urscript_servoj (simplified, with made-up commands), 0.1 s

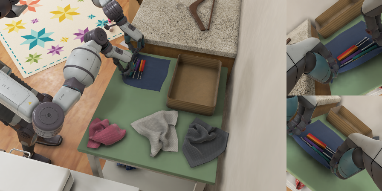R joints 94 19 -79 112 -149 93 -104, 656 143 52, 0 0 -100, 99 14 0, 0, tips 22 55 150, 30 67 153, 6 67 153. L joints 96 72 -80 122 47 -60 57, 667 312 52, 0 0 -100, -100 6 0, 0, tips 22 -53 151, 30 -68 154, 6 -65 152. Torso joints 402. Camera 1004 -855 1079, -16 63 -76, 97 23 -1
right: servoj([1.6416, 0.3252, -1.3804, 1.9497, -2.5949, 1.6160, -1.8127])
right: rq_move(255)
right: set_thumb([0.022, 0.055, 0.150])
right: set_index([0.030, 0.067, 0.153])
right: set_middle([0.006, 0.067, 0.153])
left: servoj([1.6741, 1.2563, -1.3923, 2.1334, 0.8171, -1.0459, 0.9973])
left: rq_move(255)
left: set_thumb([0.022, -0.053, 0.151])
left: set_index([0.030, -0.068, 0.154])
left: set_middle([0.006, -0.065, 0.152])
set_torso([0.402])

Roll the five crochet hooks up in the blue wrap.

right: servoj([1.6504, 0.3266, -1.3744, 1.9406, -2.5839, 1.6070, -1.8275])
right: set_thumb([0.024, 0.067, 0.145])
right: set_index([0.029, 0.056, 0.149])
right: set_middle([0.007, 0.063, 0.150])
left: servoj([1.6814, 1.2504, -1.3858, 2.1221, 0.8321, -1.0508, 0.9848])
left: set_thumb([0.024, -0.068, 0.145])
left: set_index([0.029, -0.056, 0.149])
left: set_middle([0.006, -0.063, 0.151])
